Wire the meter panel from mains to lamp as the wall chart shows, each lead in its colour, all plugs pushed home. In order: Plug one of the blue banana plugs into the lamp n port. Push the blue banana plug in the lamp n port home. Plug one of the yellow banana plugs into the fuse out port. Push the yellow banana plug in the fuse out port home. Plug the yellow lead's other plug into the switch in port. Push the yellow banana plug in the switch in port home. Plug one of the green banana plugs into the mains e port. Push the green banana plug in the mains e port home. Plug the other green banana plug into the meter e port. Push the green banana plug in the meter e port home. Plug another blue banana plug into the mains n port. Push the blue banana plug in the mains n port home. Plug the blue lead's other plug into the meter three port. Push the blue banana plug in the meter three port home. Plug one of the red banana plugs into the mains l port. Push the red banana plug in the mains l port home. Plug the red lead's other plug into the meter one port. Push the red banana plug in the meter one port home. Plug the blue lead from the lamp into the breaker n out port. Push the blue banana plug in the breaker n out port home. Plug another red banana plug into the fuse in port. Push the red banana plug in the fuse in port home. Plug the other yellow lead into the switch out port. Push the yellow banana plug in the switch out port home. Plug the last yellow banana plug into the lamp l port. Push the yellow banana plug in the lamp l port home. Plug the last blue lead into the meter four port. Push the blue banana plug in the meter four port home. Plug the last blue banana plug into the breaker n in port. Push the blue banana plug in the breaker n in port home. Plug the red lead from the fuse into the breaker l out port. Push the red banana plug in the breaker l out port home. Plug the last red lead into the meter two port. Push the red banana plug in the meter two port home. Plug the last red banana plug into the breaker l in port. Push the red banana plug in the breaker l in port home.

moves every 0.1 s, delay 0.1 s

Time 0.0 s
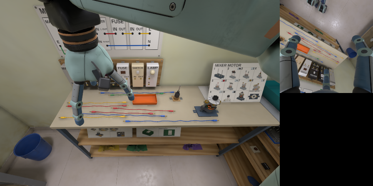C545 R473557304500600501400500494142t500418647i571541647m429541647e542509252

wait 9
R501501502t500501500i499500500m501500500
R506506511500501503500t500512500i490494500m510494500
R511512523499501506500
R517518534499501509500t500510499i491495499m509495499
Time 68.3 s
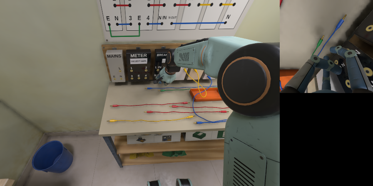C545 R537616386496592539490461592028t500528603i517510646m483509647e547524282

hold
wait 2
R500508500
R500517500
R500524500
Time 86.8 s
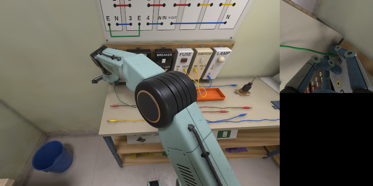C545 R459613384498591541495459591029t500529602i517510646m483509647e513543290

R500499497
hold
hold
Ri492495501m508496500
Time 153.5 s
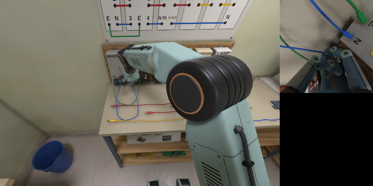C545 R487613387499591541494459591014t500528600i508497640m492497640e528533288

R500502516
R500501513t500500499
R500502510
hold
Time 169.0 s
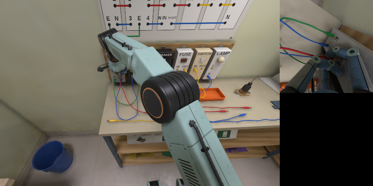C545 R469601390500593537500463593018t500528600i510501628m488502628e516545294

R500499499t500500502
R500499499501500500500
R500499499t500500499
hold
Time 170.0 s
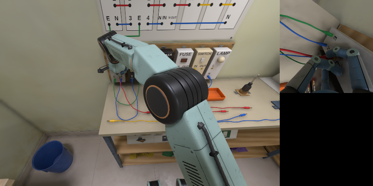C545 R470601390499591541499459591018t500528600i510501628m488502628e517542291

Ri512513509m489513508
Ri500504505m502502504
Rt500500498i491498502m508496502
Ri491499502m507494502
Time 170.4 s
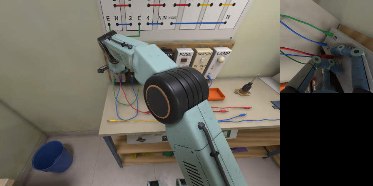C545 R470601390499591541499459591034t500528602i519509636m478513636e517541291

Ri491499502m503497503
Ri491497501m500499504
Rt500500501i495497502m498501504
Ri501498503m497501504
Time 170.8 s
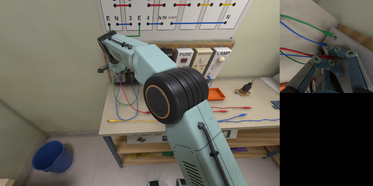C545 R469601390499591541499459591022t500528600i509507640m484508640e517542291

Rt500500502i511501506
Ri519505507
Ri509505503m500500501
Ri500503500m501500502
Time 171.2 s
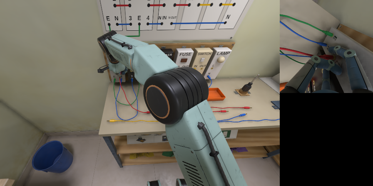C545 R470601390499591541499459591030t500528602i519507646m481509644e517542291

R500499498t500500498i492504499
R501497495500499500500i489505498
R501496492500498500500i489504498
R501495491500498500500i498499500m501500501
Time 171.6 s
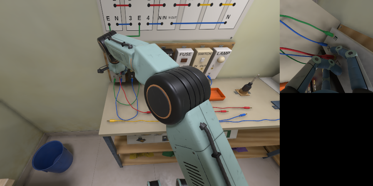C545 R470600389499591541498459591029t500528601i515512646m482509645e518540290

R502495491i505496502
R502495491500498500500t500500501i509492502
R501497492t500500502i507495501
R501497495i501500500
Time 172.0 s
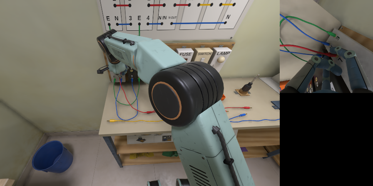C545 R470598385498591541495458591029t500528601i518507647m483509646e520535286

Ri498503500
hold
R500500500i498501500
hold
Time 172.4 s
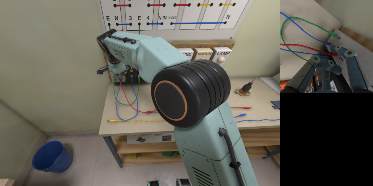C545 R470597384498591541495459591029t500528602i517509647m483509646e521534286

Ri491496500m509496500
Ri483491491m516491491
Ri484491491m516491491
Ri484491489m516491489
Ri484493489m516493489
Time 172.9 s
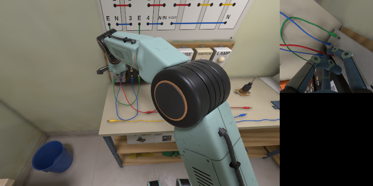C545 R470597384498591541495459591015t500528602i509504644m492503643e521534286

Ri483494489m516495489
Rt500500498i483496490
hold
Ri484497490m515497490
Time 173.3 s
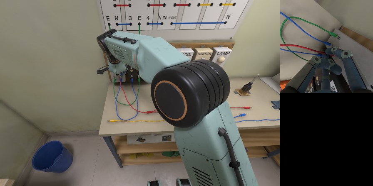C545 R470597384498591541495459591014t500528601i509501643m492501642e521534286

hold
hold
R499500503
R499500507
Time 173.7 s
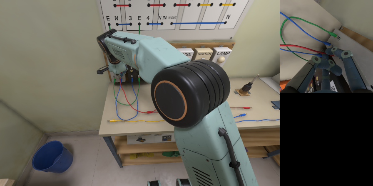C545 R470597384498591541495459591014t500528600i509501643m492501642e520535287

R498501512
R498502515
R498502516
R499501516
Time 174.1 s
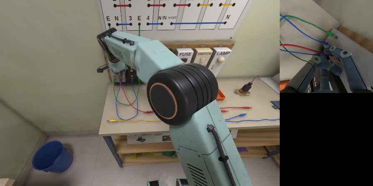C545 R470598388498591541495459591016t500528601i509495640m492494639e519539290

R499502512t500499499
hold
hold
Rt500500501
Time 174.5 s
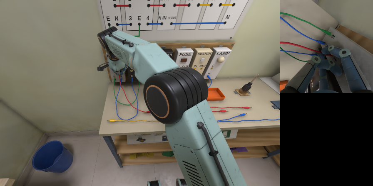C545 R469597391498591541495459591019t500527599i508491638m492490637e517542292

hold
R500503505t500501502
R500503499
R500503495
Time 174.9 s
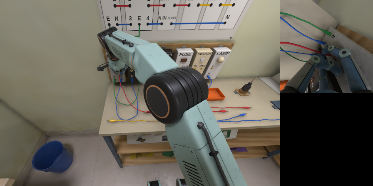C545 R469597391498591541495459591019t500528601i508491638m492490637e517542292

R500502497
R500502500
hold
hold
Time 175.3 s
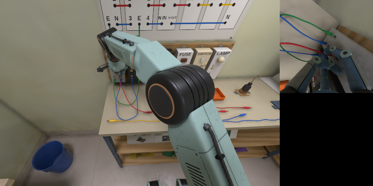C545 R469597389498591541495459591015t500528602i508496640m492495639e518539290

hold
Ri510505501m489506503
Ri508504499m491505501
Ri508504499m491505500
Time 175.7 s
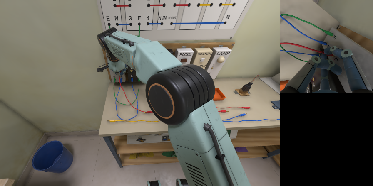C545 R470598389498591541495459591020t500528602i513499640m487499640e518539290

Rt500500501i510506502m489506502
Ri505507505m494507505
Ri499506504m501506504
Rt500500498i496504503m505504503
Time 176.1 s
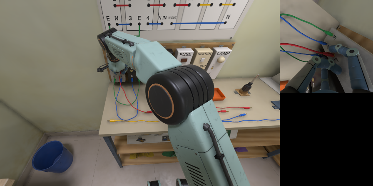C545 R469598389498591541495459591031t500528603i520505643m479505643e518539290

Ri497503503m504503503
hold
hold
R500494492t500476525i494497487m506497487
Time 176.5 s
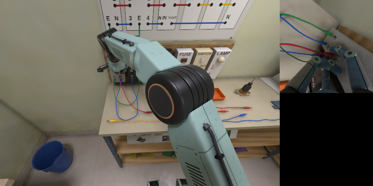C545 R469598389498591541495459591029t500528601i517509646m483509647e518539290

R503489483t500454532i500500487m498502490
R513489475499503500500m498502490
R524495472499507500500i504503496m497502495
R534506473498512500500t500491502
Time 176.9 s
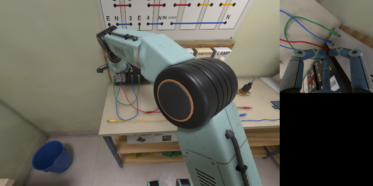C545 R473594380499591541498459591017t500486632i515508634m484509635e522533285

R541516476498515500500
R544520477498515500500
R545520477498515500500
R545519477498515500500
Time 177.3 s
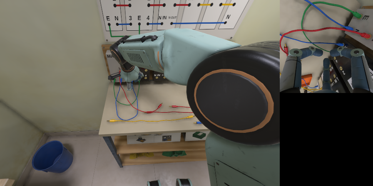C545 R492601369507592539518461590021t500481633i516510632m484509632e531522275

R544519477497515500500
R543519478497515500500
R542519479498515500500
R541518479498515500500
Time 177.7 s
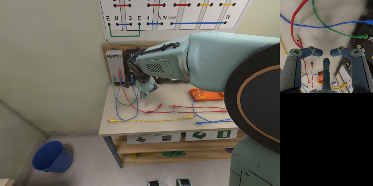C545 R511610359514593533538464585021t500481633i516510632m484509632e539517269

R538517480498513500500
R529513485499510500500
R518508491499507500500
R509504496
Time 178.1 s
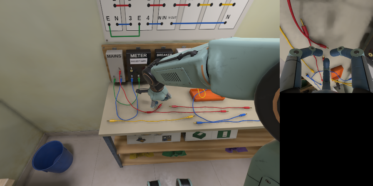C545 R527617351519594529554466577021t500481633i516510632m484509632e544514264

hold
hold
hold
Rt500509506
Rt500513502
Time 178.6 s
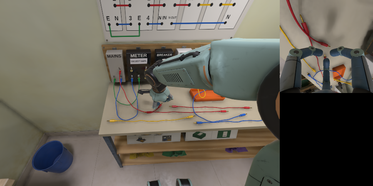C545 R528617351519594528554466577021t500481633i516510632m484509632e544514264

Rt500519492
Rt500521487
Rt500520485
Rt500518483
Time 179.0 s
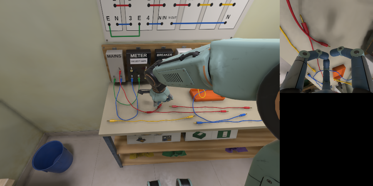C545 R528617351520594528554466577012t500505626i516510632m484509632e544514264

Rt500516482
Rt500514483
hold
hold
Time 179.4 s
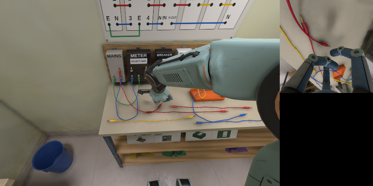C545 R528617351520594528554466577025t500524607i516510632m484509632e544514264

R500508499500501500500
R500516499500502500500
R499523500500503500500
R499526500500503500500t500500501
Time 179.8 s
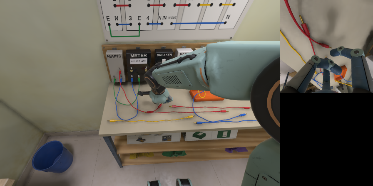C545 R528621351520594528555466576027t500528601i516510632m484509632e543515266

R499523499500502500500
R500517500
R500510500
R500506500t500500498
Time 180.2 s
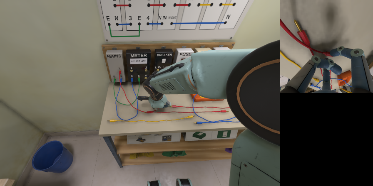C545 R527631351521594527558466574027t500528602i516510632m484509632e541518271

hold
hold
hold
Ri493495502m507496502
Rt500500501i488493493m512493491
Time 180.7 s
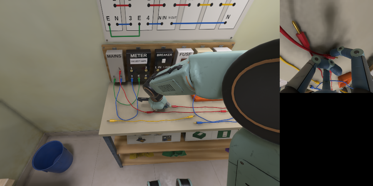C545 R527632351521594527558466574027t500528600i516510632m484509632e541518272

Ri487493490m513493490
Rt500500502i487493489m513493489
Ri486497489m514497489
Ri485499489m515499489
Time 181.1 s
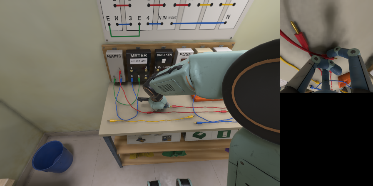C545 R527632351521594527558466574018t500528602i511502629m489502629e541518272

Rt500500498i484501489m515501489
hold
hold
hold
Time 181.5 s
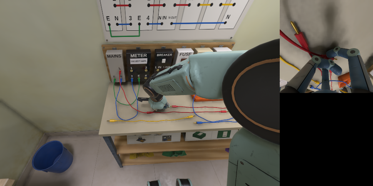C545 R527632351521594527558466574018t500528601i511503629m488503629e541518272

R500489500
R498477501
R490469505500495500500
R481466511499490500500
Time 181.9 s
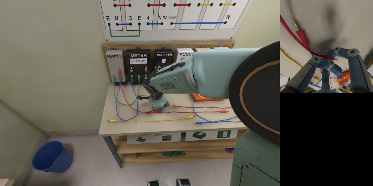C545 R527627351521594527558466574018t500528600i511503629m488503629e542517269

R474472517498486501500
R468479520498483501500
R465482521498481501500
R465483521498481501500
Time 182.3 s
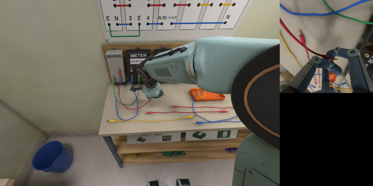C545 R514614359513595529539468587018t500528601i511503629m488503629e539518270

R466483521499482501500
R466483522499482501500
R466483522498481501500
R467483524498482501500
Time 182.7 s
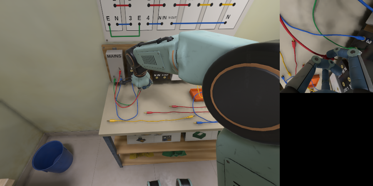C545 R498606368504596529512471595018t500528600i511503629m488503629e534523277

R474487528499486501500
R481492532499490501500
R490497527
R497499518501499500500
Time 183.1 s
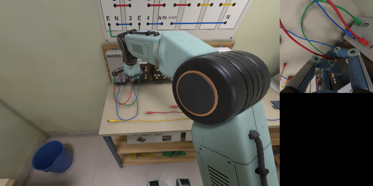C545 R488601380498597526495474596018t500528601i511503629m488503629e528533288

R500499508
hold
hold
hold
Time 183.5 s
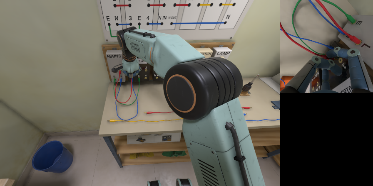C545 R487601384498596527494473596018t500528600i511503629m488503629e527535289

hold
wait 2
R500500504499500500500
R500500508499499500500
R500501507499499500500
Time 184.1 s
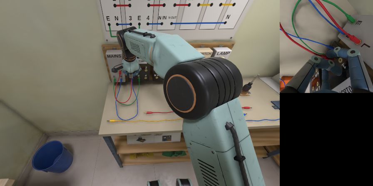C545 R487600384498596527494473596018t500528600i511503629m488503629e527535290

R500501505
R500500503
R500500503
R499500504
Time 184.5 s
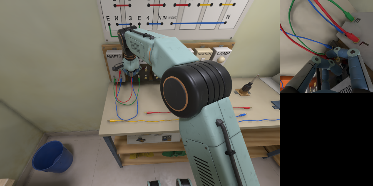C545 R487601387498597526494474596018t500528600i511503629m488503629e526538293

R499500505501500500500
R500500506506500500500
R500500507510501501500
R500499508511501501500
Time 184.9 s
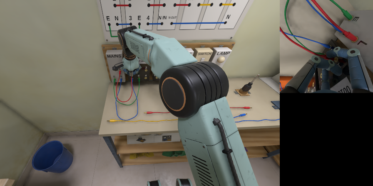C545 R487601389498595531494469595018t500528600i511502628m488502628e527537291

R500500508509500500500
R500500503
R500499499502500501500
R500499499
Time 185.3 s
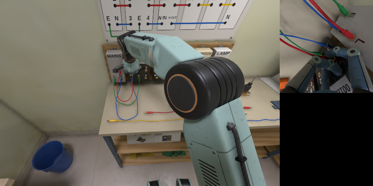C545 R487601391498591541494459591018t500528601i511501628m488501628e528534288

hold
hold
hold
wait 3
Rt500500502i512507506m488507506
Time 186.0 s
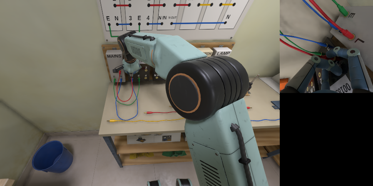C545 R487601391497591541495459591018t500528600i511502628m488502628e528533288

Ri512511509m489511509
Rt500500499i512512508m490513508
Ri499503504m502503504
Ri493496502m508497502
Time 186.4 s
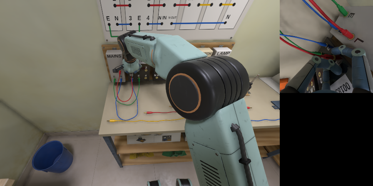C545 R487600391497591541495459591034t500528601i521513636m480511636e528533288

Ri493495502m508497502
Rt500500501i496496503m507495502
Ri498498503m504497502
Rt500500501i499500503m501499503
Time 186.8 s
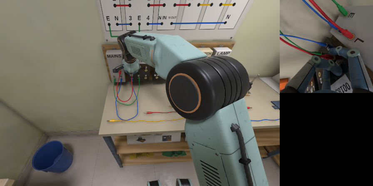C545 R487601391497591541495459591023t500528601i514508640m488506639e528533288

Rt500500502i501501504m501499504
Ri502502504m499501504
Ri502501504m496503505
R500500499t500500498
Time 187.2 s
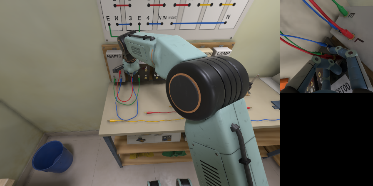C545 R487601391497591541495459591026t500528603i516509645m487507644e528533288

R501497494m497502502
R501495489i500500501
R501494486
R501494487
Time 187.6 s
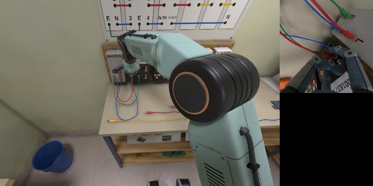C545 R487599387497591541495459591028t500528601i517509647m484509646e529530285

R501496492t500500501
hold
Rt500500502
Rt500500501
